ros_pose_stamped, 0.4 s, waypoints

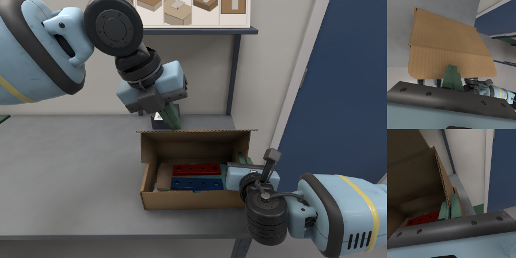R 565 -137 135, 97 -4 -25, -6 -100 -7, 3. L 514 39 284, 21 -32 -92, -5 -95 32, 0. Base. Head 0 36. Camera 182 0 510, 81 0 -59, 0 -100 0
right_pose: {position: {x: 0.5653, y: -0.1373, z: 0.1351}, orientation: {x: -0.789, y: 0.045, z: -0.613, w: 0.012}}
right_gripper: {position: 0.0028}
left_pose: {position: {x: 0.5138, y: 0.0390, z: 0.2844}, orientation: {x: 0.981, y: -0.006, z: 0.107, w: 0.163}}
left_gripper: {position: 0.0000}
base: {forward: 0.0000, left: 0.0000, turn_left: 0.000}
head: {pan: 0.000, tilt: 0.627}

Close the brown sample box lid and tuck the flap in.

right_pose: {position: {x: 0.5656, y: -0.1370, z: 0.1360}, orientation: {x: -0.789, y: 0.048, z: -0.613, w: 0.010}}
right_gripper: {position: 0.0042}
left_pose: {position: {x: 0.5028, y: 0.0381, z: 0.2592}, orientation: {x: 0.985, y: -0.003, z: 0.124, w: 0.119}}
left_gripper: {position: 0.0049}
